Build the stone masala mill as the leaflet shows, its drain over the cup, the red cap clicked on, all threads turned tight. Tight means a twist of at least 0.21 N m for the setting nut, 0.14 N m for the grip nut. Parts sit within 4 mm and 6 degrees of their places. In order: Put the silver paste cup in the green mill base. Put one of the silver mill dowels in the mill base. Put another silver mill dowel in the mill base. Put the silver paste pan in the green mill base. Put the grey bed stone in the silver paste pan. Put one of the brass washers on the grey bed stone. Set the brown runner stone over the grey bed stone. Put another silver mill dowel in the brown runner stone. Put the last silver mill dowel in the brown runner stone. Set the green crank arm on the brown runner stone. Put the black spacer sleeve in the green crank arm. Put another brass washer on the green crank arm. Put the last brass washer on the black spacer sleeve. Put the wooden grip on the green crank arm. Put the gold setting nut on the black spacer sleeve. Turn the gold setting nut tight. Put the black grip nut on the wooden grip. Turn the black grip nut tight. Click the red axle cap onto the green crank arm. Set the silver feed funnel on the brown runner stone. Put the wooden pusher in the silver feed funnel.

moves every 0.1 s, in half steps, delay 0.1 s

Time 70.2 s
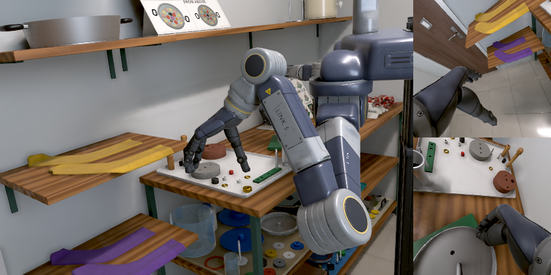C516 R570611679534594496409532474000t514539624i520552626m504551625r488546621l472549609e612552624 L499571442500600500593500463096t515512623i521394624m504394625r487393622l472396602e544581390

R502500500
R502504500500504500500e498498498
R500508500e502498500
R500508500502502500500e500502500 Le498500500
R500506500e496504499
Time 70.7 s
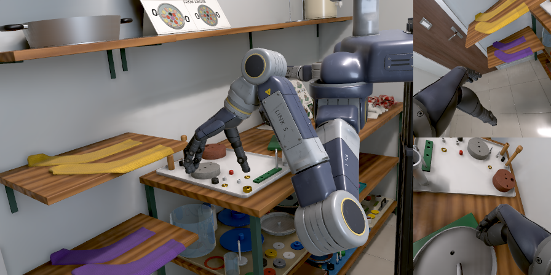C516 R570613679533594496408531476000t514539624i520552626m504551625r488546621l472549609e612553624 L499571442501600500593499463096t515512623i521394624m504394625r487393622l472396602e543582390

R502506498
R503510496
R500502498
hold
hold
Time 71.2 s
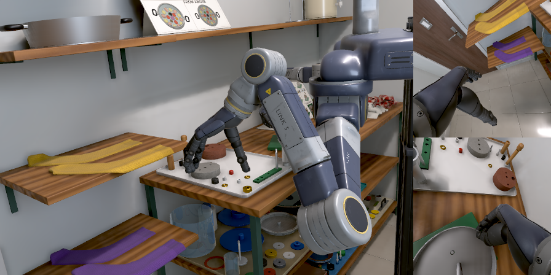C516 R570615679533594496408531476000t514539624i520552626m504551625r488546621l472549609e612554624 L499571442500600500593500463096t515512623i521394624m504394625r487393622l472396602e544581390

hold
R502500498
R502504498
R500508498
R500508498
R501508496
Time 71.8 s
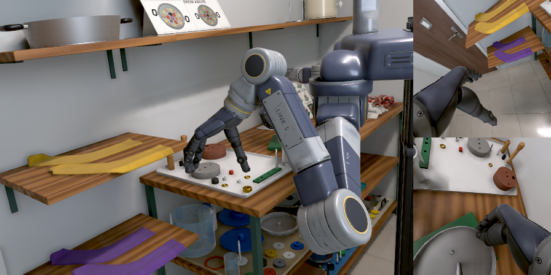C516 R570617680533594496408531476000t514539624i520552626m504551625r488546621l472549609e611555624 L499571442500600500593500463096t515512623i521394624m504394625r487393622l472396602e544581390

R503508496
R502508498
R500506498
hold
hold
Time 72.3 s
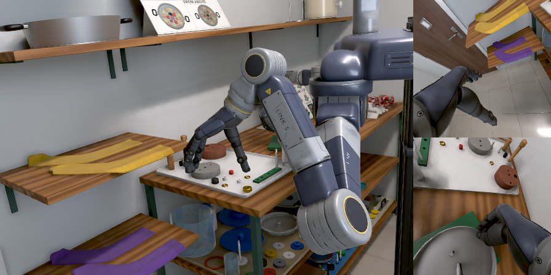C516 R570619679533594496408532476000t514540624i520552626m504551625r488546621l472549609e611556624 L499571442500600500593500463096t515512623i521394624m504394625r487393622l472396602e544581390

hold
Rt501522490i499488495m501493495r500499499
R502498498500500500500t500509497i500496498m500497498r500499500
Rt500499500i500501500m500501500r500501500l500501500
R502498498500502500500t500498500i500502500m500502501r500502500l500502500
Rt500497500i500503500m500503500r500504500l500504500
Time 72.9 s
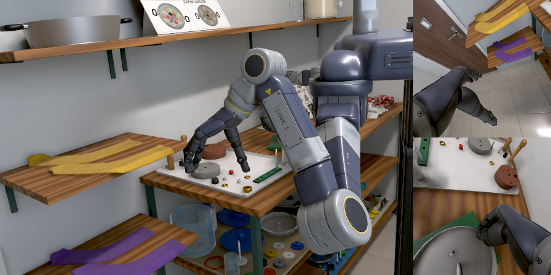C516 R570619679533594495408531477001t514537625i520554626m504553625r487547621l472550609e611556624 L499571442500600500593500463096t515512623i521394624m504394625r487393622l472396602e544581390

R502498498500500500500t500497500i500504500m500504500r500505500l500505500
Rt500493500i500509500m500509500r500512501l499512501
R500496498t501496500i500507500r500510500l500509500
R500480498r500508500l500506500
R500462498i501501500r500505500l501504500
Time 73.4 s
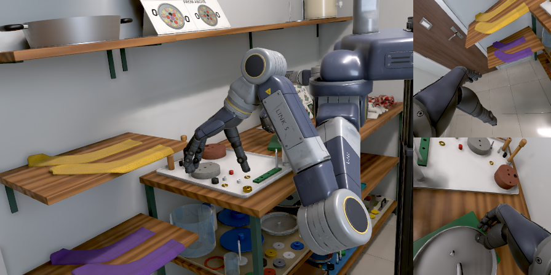C516 R570619679533594495408531477015t515532625i520562626m504562625r487559621l472561609e611555624 L499571442500600500593500463096t515512623i521394624m504394625r487393622l472396602e544581390

R503446496
R503434496
R500424498
R500424498e494458501
R500440498e492464501
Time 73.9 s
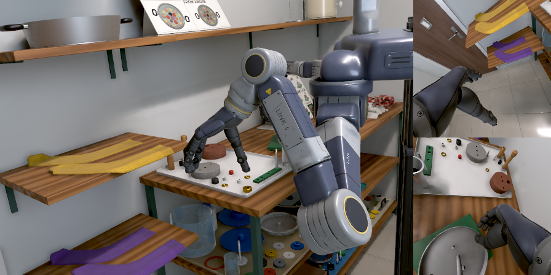C516 R570600679533594495408531477016t515531625i521562626m504562625r487563622l473564609e612546625 L499571442500600500593500463096t515512623i521394624m504394625r487393622l472396602e544581390

R500458498
R500478498
R502490498
hold
hold
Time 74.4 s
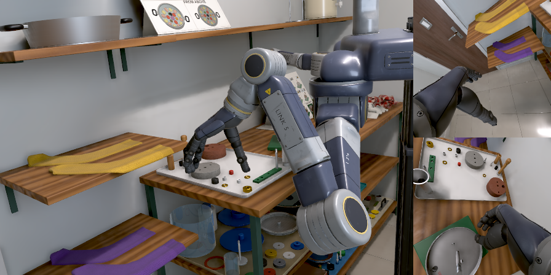C516 R570594679533594495408531477016t515531625i521562626m504562625r487563622l473564609e612543624 L499571442500600500593500463096t515512623i521394624m504394625r487393622l472396602e543581390

hold
hold
hold
R502500498
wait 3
Rt500498500i500504500m500501500
Rt499483502i500520500m500512501r500505501l500502500
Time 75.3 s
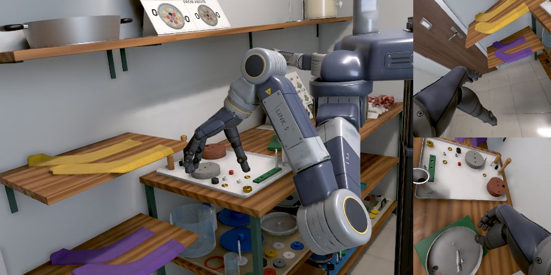C516 R570594679533594495408531477019t515530625i521565626m504563625r487563622l473564609e612543624 L499571442500600500593500463096t515512623i521394624m504394625r487393622l472396602e544581390

Rt498462499i500540496m500535499r499519502l498511501
Rt499447490i500552487m500553490r499547494l494534495
Rt499454484i500542484m500551483r500554486l496545485
Rt501470483r501544482l498541479
Rt501486489i500512492m500513492l501526480
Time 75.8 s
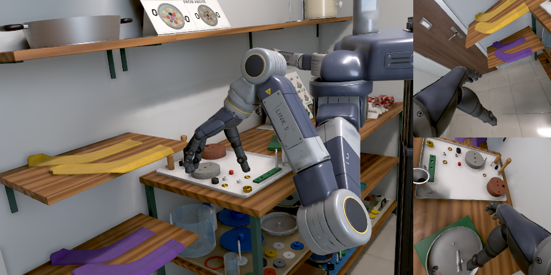C516 R570594679533594495408531477096t514469612i521624611m504626612r487622611l468612596e612543624 L499571442500600500593500463096t515512623i521394624m504394625r487393622l472396602e544581390

Rm500505497r501509494l502511489
Rt501498498m500502498l502505494
R494498491500504502500t500502501i500499501m500499500r500496503l502499501
R479498480497514504500t500507505i499495503m500496502
R462502465495526505500t500503503i500498501m501500500
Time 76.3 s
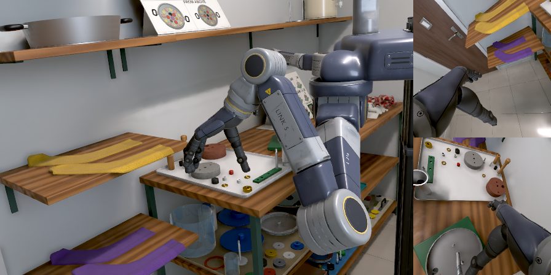C516 R568594678532595493407530481096t515466609i521628609m504628609r488627608l470622587e614544624 L499571442500600500593500463096t515512623i521394624m504394625r487393622l472396602e544581390

R442508449492534509500t500506504i500496502m500498501r500499501
R428516436490540510500t500499500i500499501m500498502e540520495
R418522428492542511500t500502501i500499501m500499501e536522492
R414526425494542513500t500498499m500499502e532522494
R412528423494542513500t500503502m500500501
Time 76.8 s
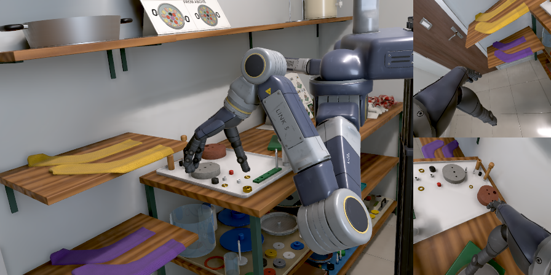C516 R545601658515596476404520518096t515469611i521625610m504627612r488626609l470622588e624549623 L499572442500600500593500463096t515512623i521394624m504394625r487393622l472396602e544581390

R414528423494542513500t500498499i500502499m500501500
R414528423496540513500i500500501m500499500
R416532424496540513500m500499500e494506501
R414532423497540514500i500499501
R414532423499540514500
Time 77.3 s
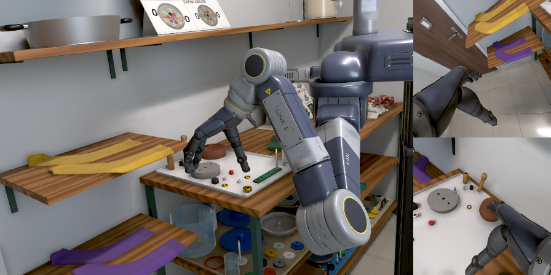C516 R519609637493595471416510553096t515468611i521625611m504626612r488626609l470622588e623553623 L499571442500600500593500463096t515512623i521394624m504394625r487393622l472396602e543581390

R415536421499538514500
R417536422499538514500
R417536422499540514500
R420536426501538514500
R428534436504536513500
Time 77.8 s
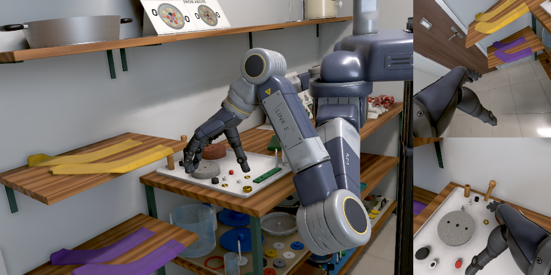C516 R498619618474593476436502577096t515468611i521625611m504626612r488626609l470622588e605558624 L499571442500600500593500463096t515512623i521394624m504394625r487393622l472396602e543581390

R444530449502528511500e428552483
R462526465503516507500e446534484
R481518482502508502500
R493506493
hold
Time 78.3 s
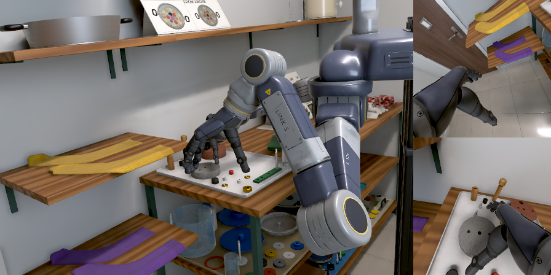C516 R487625609466592482448498585096t515468611i521625611m504626612r488626609l470622588e593567621 L499571442500600500593500463096t515512623i521394624m504394625r487393622l472396602e544581390

hold
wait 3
R503498505
hold
hold
hold
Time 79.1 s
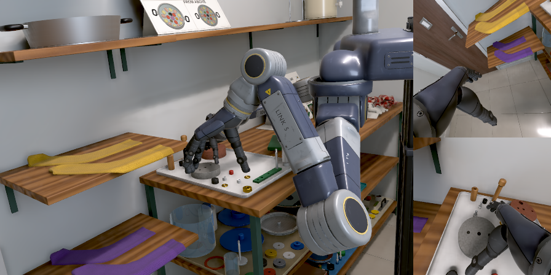C516 R488624610466592482447498585096t515468611i521625611m504626612r488626609l470622588e594566621 L499571442500600500593500463096t515512623i521394624m504394625r487393622l472396602e544581390

R502514500
R502528500
R502532500
R502530500
R502528500e497512495
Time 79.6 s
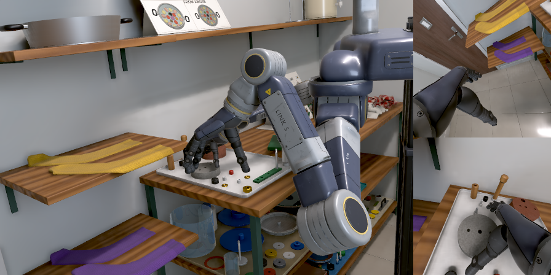C516 R488630610466592482447498585096t515468611i521625611m504626612r488626609l470622588e594571620 L499571442500600500593500463096t515512623i521394624m504394625r487393622l472396602e544581390

R502526500e494506497
R502524500
R502522498
R502512498
hold
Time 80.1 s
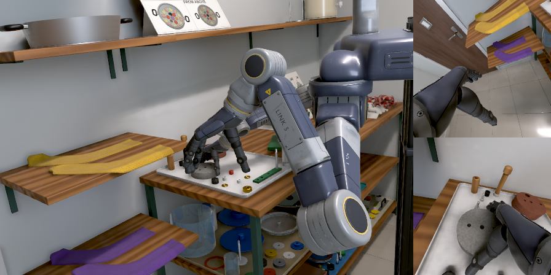C516 R488637610466592482447498585096t515468611i521625611m504626612r488626609l470622588e593573619 L499571442500600500593500463096t515512623i521394624m504394625r487393622l472396602e544581390

hold
Rt500503503i500495504m500497504r500496503l501497503
Rt500505504m500496504r500495504l501496504
Ri500494504m500495504r500495504
Ri500494504m500494504r500495504l501497503
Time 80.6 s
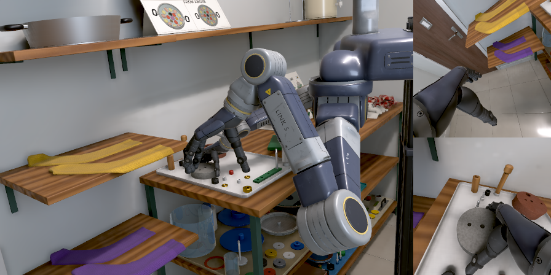C516 R488637610466592482447498585096t515472614i521621615m504622616r488621612l471618591e593573619 L499571442500600500593500463096t515512623i521394624m504394625r487393622l472396602e544581390

Rt500502501i500499500m500494504r500495504l500497503
Rt500502501m500495504r500495504l500497503
Rt500503501m500495503r500494504l500496504
Rt500503502i500501500m500499500r500494504l500496504
Rt500504502i500501499m500500499r500493504l500495504
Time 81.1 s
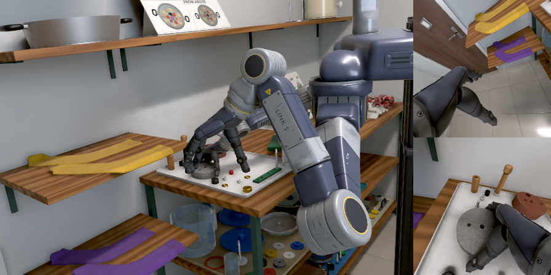C516 R488637611466592482448497585096t515477617i521621615m504617620r488615618l472612597e593573619 L499571442500600500593500463096t515512623i521394624m504394625r487393622l472396602e544581390

Rt500504502r500492504l500496503
Rt500504503r499490503l500496503
Ri500502499r499490502l500493505
Rt500502501r499495501
Rt500504502r499499501l500495503
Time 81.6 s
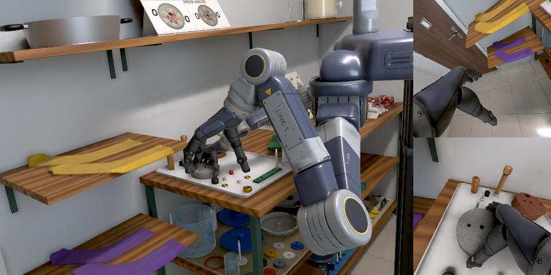C516 R488637611466592483447497585096t515482620i521622613m504617619r488611619l472603603e593573619 L499571442500600500593500463096t515512623i521394624m504394625r487393622l472396602e544581390

Rt500506503r499500500
Rt500504502
Rt501510502i500496502m500496501r499501498l500510493
Rt501521504i499491504m500492502r500500499
Rt501528504i499487506m500489503r500499500
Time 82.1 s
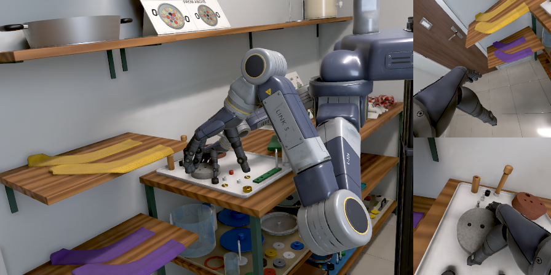C516 R488637610466592482447497585096t515488622i521620614m504618619r487614618l472609599e593573619 L499571442500600500593500463096t515512623i521394624m504394625r487393622l472396602e544581390

Ri499488505m500488503r500497501
Rm500487503
hold
Rt500524504
Rm501488503
hold
R500498500
R500486500
R500470500
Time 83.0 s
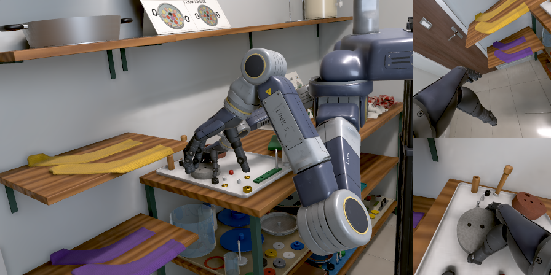C516 R488636610467592482448498585096t514488622i521618615m504617619r487613618l471612597e593573619 L499571442501600500593500463096t515512623i521394624m504394625r487393622l472396602e544581390

R500458500
R504458501t500524504i500490504
R504468501
R504482501e497488504
Re496494501
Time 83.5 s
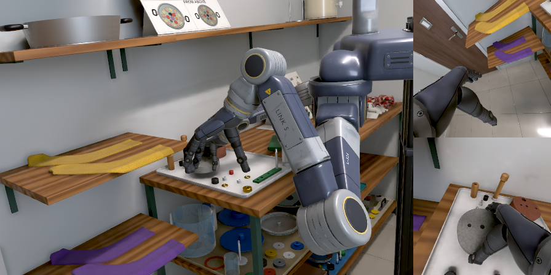C516 R488630610466592482448498585096t513488622i521618615m503617619r487613618l471612597e594569620 L499571442500600500593500463096t515512623i521394624m504394625r487393622l472396602e544581390

hold
Rt502524504i500491504
hold
hold
R502492498
hold
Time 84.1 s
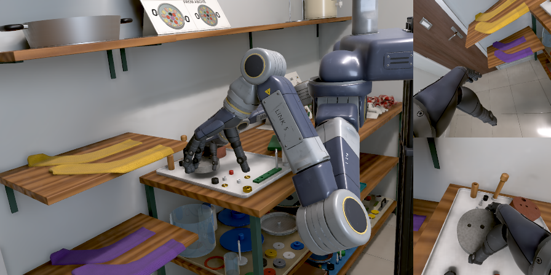C516 R488630610466592482447498585096t513488622i521619615m503617619r487613618l471612597e594569620 L499571442500600500593500463096t515512623i521394624m504394625r487393622l472396602e544581390

Rt503524504m501487503r500497501
R504494499
hold
R508486501
R515472507502498502500
R527456517502496502500e528472511
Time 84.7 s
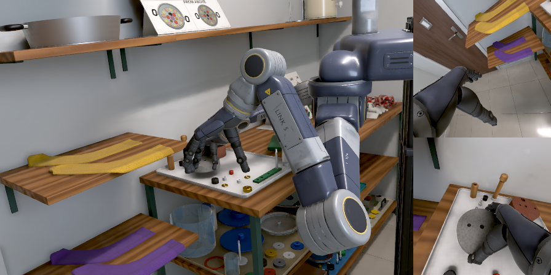C516 R490626611466592482447497584096t515488622i521618616m503616620r487612618l471612597e596569621 L499571442501600500593499463096t515512623i521394624m504394625r487393622l472396602e544581390

R542446526500494500500e546456517
R556442537500492500500e564452516
R569440545500490502500e579452510
R576440551500490502500e589446504
R578444551500490502500t501523504i499492503r501498501e590446496
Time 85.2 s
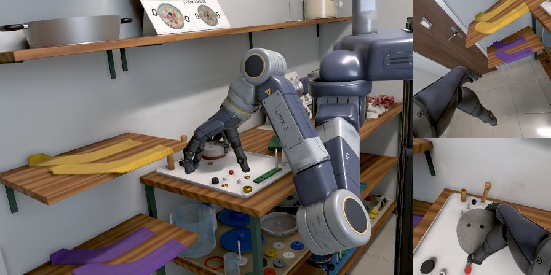C516 R507612623467592479440497580096t515488622i521618616m503616620r487612618l471612597e615556624 L499571442500600500593500463096t515512623i521394624m504394625r487393622l472396602e544581390

R580446551500490502500e583444489
R580446553500490502500e582448483
R580448553500490502500r501499500e578458476 Le502500502
R582450554500490502500e572470471
R584454554500490500500
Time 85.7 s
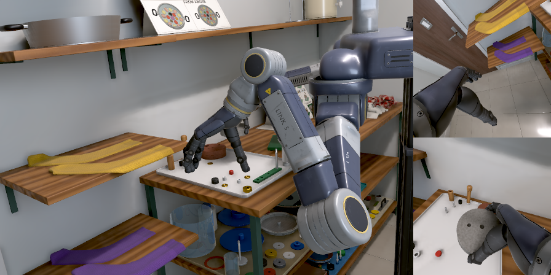C516 R529600638468592476433496574096t515488622i521618615m503616620r487612618l471612597e638544618 L499571442500600500593500463096t515512623i521394624m504394625r487393622l472396602e544581390

R582452554500490500500t501523504r501497501
R582456554498490502500
R582456554500490502500
R584458554500490502500e533518477
R584458552500490500500e526510480
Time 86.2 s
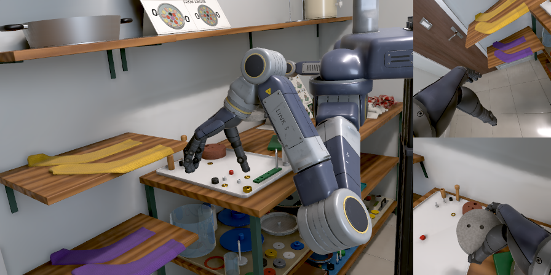C516 R549590652469591472427496568096t514489622i521618616m503616620r487612618l471612597e652549610 L499571442500600500593500463096t515512623i521394624m504394625r487393622l472396602e544581390

R584458552500490500500e517510487
R584460554500490502500e507502495
R584466554500490502500e502500498
R583464556500490500500e493498505
R586468554500490500500e488490510
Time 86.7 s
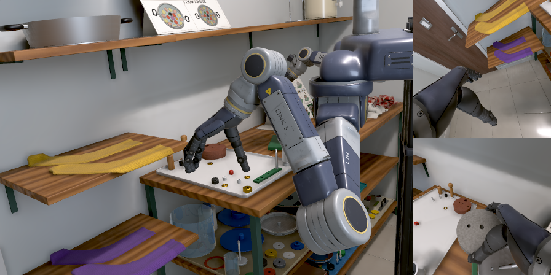C516 R572581668471591469421496561096t514489622i521618616m503616620r487612618l471612597e654550608 L499571442500600500593500463096t515512623i521394624m504394625r487393622l472396602e544581390

R584472554500490500500e481486513
R577480549500490500500e474486518
R565490542500492500500t500522503m501487502e470486521
R551502530500494500500
R531510518
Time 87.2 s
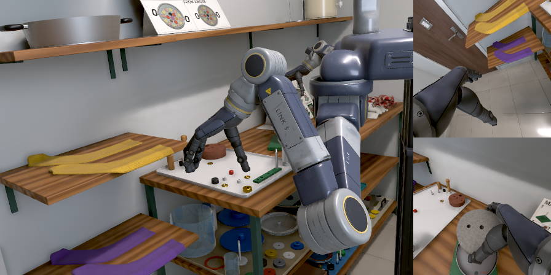C516 R592580682473590466416495554096t513489622i521618616m503616620r487612618l471612597e648548613 L499571442500600500593500463096t515512623i521394624m504394625r487393622l472396602e544581390

R515518507
R506518499
R503512496i500494502
hold
hold
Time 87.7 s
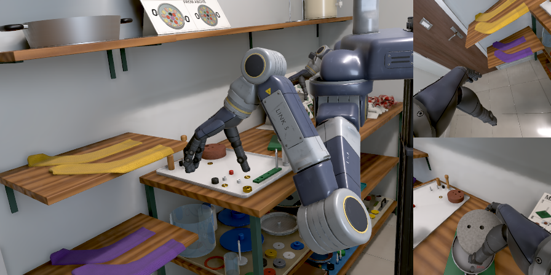C516 R593584682474590466416496554096t513488621i521618616m503616620r487612618l471612597e647551613 L499571442500600500593500463096t515512623i521394624m504394625r487393622l472396602e544581390

hold
hold
hold
R501492494
Rt502523504m502487503r500496502
hold
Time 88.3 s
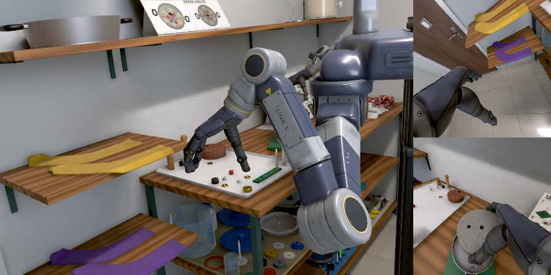C516 R593584682474591467416496554096t514488621i521617615m503616620r487612619l471612597e647551613 L499571442500600500593500463096t515512623i521394624m504394625r487393622l472396602e544581390

R503492496r500497501
Ri499495502r501500500
hold
R501492496495502503500r500498501
R500494498491504504500
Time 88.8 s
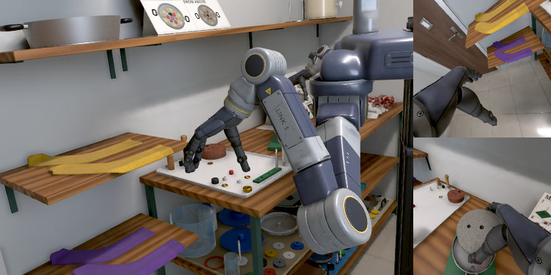C516 R593584682473590465417496555096t514489622i521618615m503616620r487613618l471612597e647551613 L499571442500600500593500463096t515512623i521394624m504394625r487393622l472396602e544581390

R500494498493502503500
Rm502486502r501499500
hold
hold
R503496496t502521503r500497501
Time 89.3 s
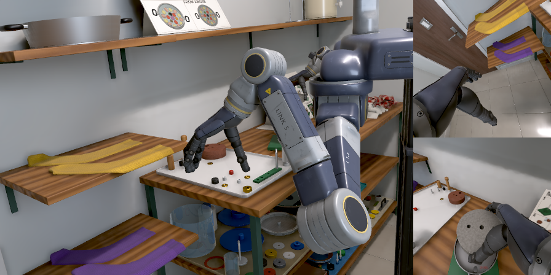C516 R593584682472588463417497556096t514489622i520618615m503616620r487613618l471612597e646551614 L499571442500600500593500463096t515512623i521394624m504394625r487393622l472396602e544581390

R503500496
R503504496500500502500
R502502498
R500498498
R501494496
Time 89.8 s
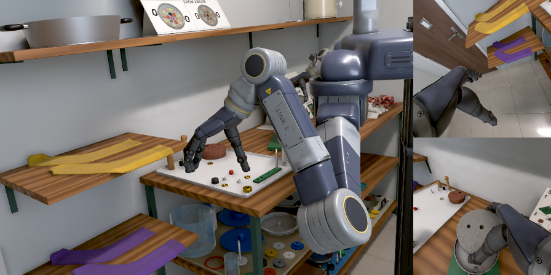C516 R593586682471588462417497556096t514488621i520618615m503616620r486612618l471612597e645552614 L499571442500600500593500463096t515512623i521394624m504394625r487393622l472396602e544581390

hold
hold
R503510496
R503530496
R501542496e500518498
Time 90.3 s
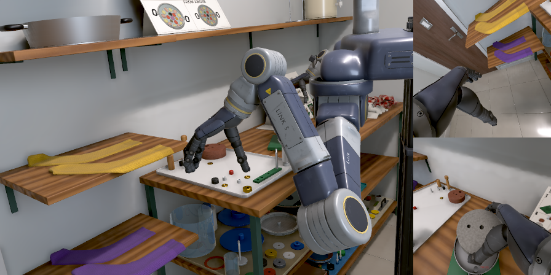C516 R593590682471588462417497556096t515488621i520618615m503616620r487612618l471612597e646555614 L499571442500600500593500463096t515512623i521394624m504394625r487393622l472396602e544581390

R502544498e498516498
R503544496
R501544496t500522503r501497501
R503544496
R503542496
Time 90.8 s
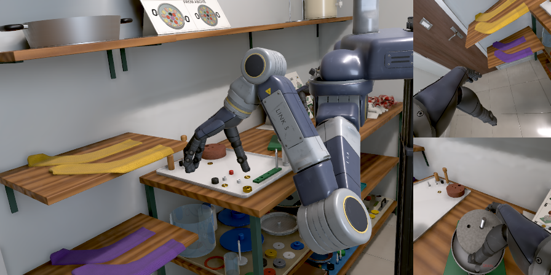C516 R593606682471588462417497556096t514488621i520618615m503616620r487612618l471612597e645561613 L499571442500600500593500463096t515512623i521394624m504394625r487393622l472396602e544581390

R502538498
R502530498
R503514496
hold
hold
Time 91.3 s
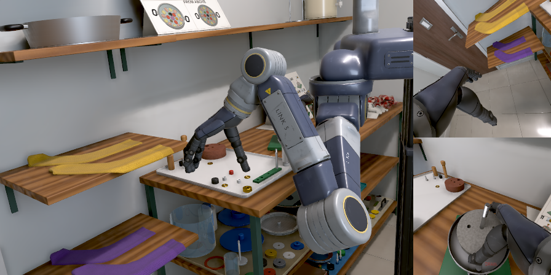C516 R593613682471588462417497556096t514488621i520618615m503616620r487612618l471612597e643565613 L499571442500600500593500463096t515512623i521394624m504394625r487393622l472396602e544581390

hold
R503496496
R503500496
R502502498
R502502498
hold
